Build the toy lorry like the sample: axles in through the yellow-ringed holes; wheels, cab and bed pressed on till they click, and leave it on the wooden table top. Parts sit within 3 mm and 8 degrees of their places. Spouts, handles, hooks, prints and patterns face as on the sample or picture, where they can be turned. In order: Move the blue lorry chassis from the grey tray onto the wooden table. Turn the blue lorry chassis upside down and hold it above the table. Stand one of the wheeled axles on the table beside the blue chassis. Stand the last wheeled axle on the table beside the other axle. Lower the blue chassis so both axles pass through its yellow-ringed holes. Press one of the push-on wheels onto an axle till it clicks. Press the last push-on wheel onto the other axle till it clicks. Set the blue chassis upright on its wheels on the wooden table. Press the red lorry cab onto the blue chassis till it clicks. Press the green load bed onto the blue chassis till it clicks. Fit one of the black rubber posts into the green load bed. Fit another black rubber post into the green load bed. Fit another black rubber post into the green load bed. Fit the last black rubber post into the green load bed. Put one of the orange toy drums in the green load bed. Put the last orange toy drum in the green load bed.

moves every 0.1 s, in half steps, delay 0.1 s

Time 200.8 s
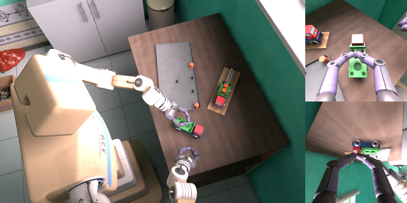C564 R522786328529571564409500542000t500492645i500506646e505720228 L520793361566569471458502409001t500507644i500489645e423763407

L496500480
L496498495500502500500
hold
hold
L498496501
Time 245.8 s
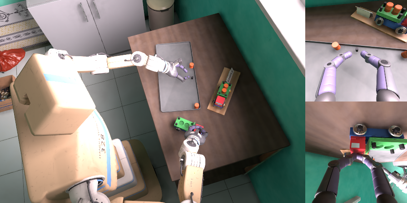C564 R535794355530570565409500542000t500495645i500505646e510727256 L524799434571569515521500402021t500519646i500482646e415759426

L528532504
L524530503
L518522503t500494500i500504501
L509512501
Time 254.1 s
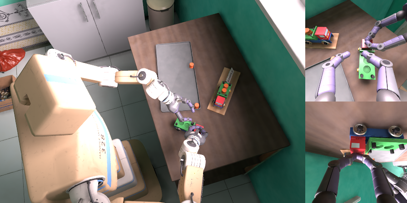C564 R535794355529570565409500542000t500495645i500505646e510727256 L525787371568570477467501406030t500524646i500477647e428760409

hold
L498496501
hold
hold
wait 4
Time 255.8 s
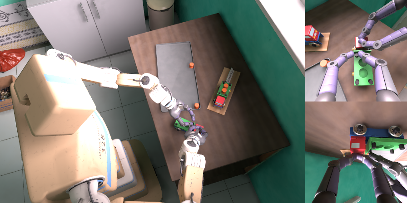C564 R535794355529570565409500542000t500495645i500505646e510727256 L526795365564571471459501409006t500511646i500488647e429760407

L496510501t500495500i500506500
L496512501t500492496i500513494
L496516501t500483491i500525486
L496516501t500488494i500519490
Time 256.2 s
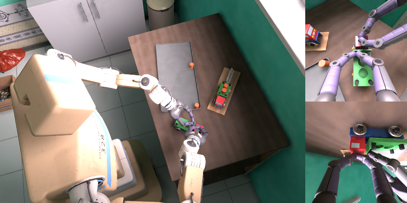C564 R535794355530570565409500542000t500495645i500505646e510727256 L526796365565570471459501409000t500506646i500493647e428760407

L496516501t500488495
Lt500487494i500519490
Li500521489
Lt500486493i500522488
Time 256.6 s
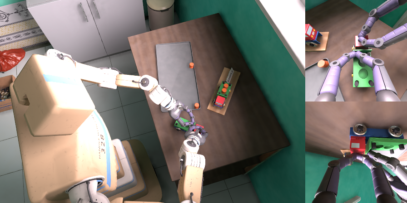C564 R535794355530570565409500542000t500495645i500505646e510727256 L526797365565570471459500409000t500505645i500494647e428760407

Lt500485493i500523488
Lt500484492i500524487
L496508501i500525486
L496500501t500483491i500526485e507492504
L496494501t500482490i500527484
L496488501t500481490i500528483
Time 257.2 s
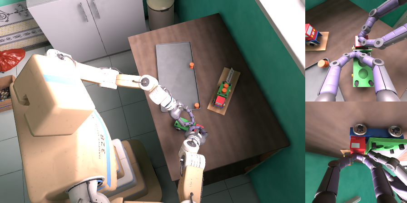C564 R535794355530570565409500542000t500495645i500505646e510727256 L526796365565570471459500409000t500505645i500494646e428760407

L495474504t500481489i500529482
L493464511500498500500
L492468534500490500500t500491494i500519489
L493480559500480500500t500508499i500497497
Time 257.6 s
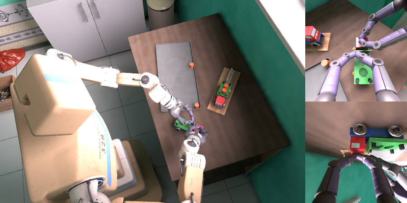C564 R535794355529570565409500542000t500495645i500505646e510727256 L526792366565571471459501409000t500504645i500494646e429759408

L497500578500472500500t500521501i500482500
L501518585500468500500t500520501i500479501
L502526583500468500500
L503524572500472500500e483502526
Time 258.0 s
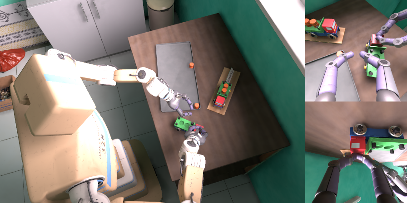C564 R535794355530570565409500542000t500495645i500505646e510727256 L526792380569571483476500403021t500521646i500483646e425761411

L501516552499478498500
L500508535499486498500
L499504517
L498500507502498499500
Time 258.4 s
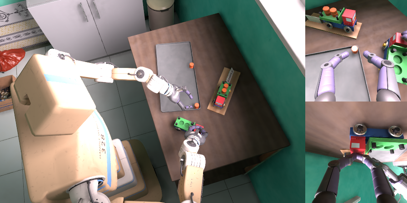C564 R535794355530570565409500542000t500495645i500505646e510727256 L526796392571570493491500400036t500526646i500474647e422761415

hold
hold
hold
hold
hold
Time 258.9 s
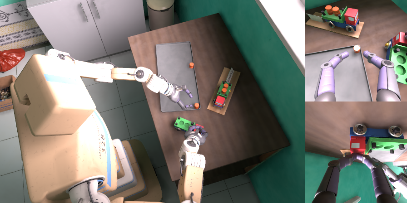C564 R535794355530570565409500542000t500495645i500505646e510727256 L526797393571570494492500400036t500526646i500474647e421761416

L510510499
L520524498
L526534496
L526534496t500496500i500505500
L526532496
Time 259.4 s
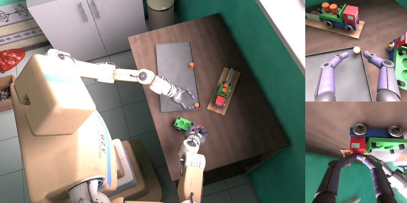C564 R535794355530570565409500542000t500495645i500505646e510727256 L530801393571571494492500400036t500526646i500474647e424760414

L520524498t500496500i500505500
L510512499t500496500i500505500
Lt500496500i500505500
Lt500496500i500505500
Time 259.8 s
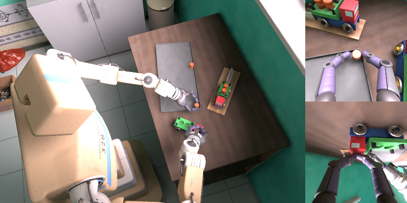C564 R535794355530570565409500542000t500495645i500505646e510727256 L535807393571570494492500400026t500522646i500479647e428759412

L496498499t500496500i500505500
Lt500499500i500502500
Lt500494498i500510496
Lt500488495i500519492
Lt500484493i500524489
